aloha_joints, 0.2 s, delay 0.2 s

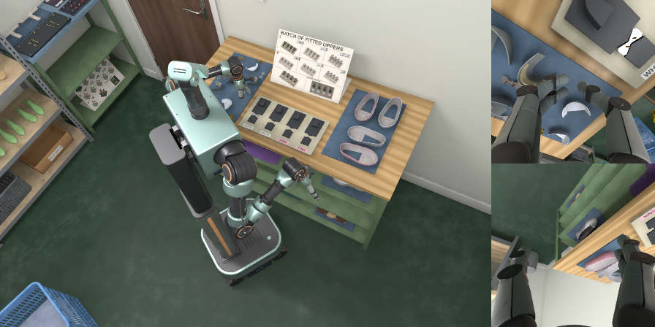R joints -21 9 140 7 -97 -67, 362 -253 166, 37 0 -93, 26 96 10, 126, tips 0 -75 146, 12 74 147, -12 74 147. L joints -12 47 106 45 -88 72, 373 436 83, 2 1 -100, -50 -87 -2, 12, tips 0 15 145, 12 -14 147, -12 -14 147. Torso joints 876. Base. Camera -83 -886 1726, 14 49 -86, 87 -48 -14
[-0.211, 0.825, 1.843, 0.785, -1.527, 1.249, 0.10, 0.000, 0.015, 0.145, 0.012, -0.014, 0.147, -0.012, -0.014, 0.147, -0.363, 0.162, 2.444, 0.118, -1.697, -1.165, 1.00, 0.000, -0.075, 0.146, 0.012, 0.074, 0.147, -0.012, 0.074, 0.147, 0.876, 0.000, 0.000, 0.000]

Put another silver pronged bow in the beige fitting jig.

[-0.279, 1.097, 1.586, 1.082, -1.291, 1.569, 0.10, 0.000, 0.015, 0.145, 0.012, -0.014, 0.147, -0.012, -0.014, 0.147, -0.363, 0.160, 2.444, 0.116, -1.698, -1.167, 1.00, 0.000, -0.075, 0.146, 0.012, 0.074, 0.147, -0.012, 0.074, 0.147, 0.875, 0.000, 0.000, 0.000]
